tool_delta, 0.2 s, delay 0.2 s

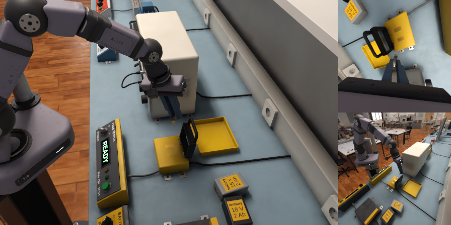R 21 683 721, 27 96 9, -91 23 34, 13. Camera 1657, 0 68 73, 100 0 0

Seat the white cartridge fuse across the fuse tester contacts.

R569504520477503456494
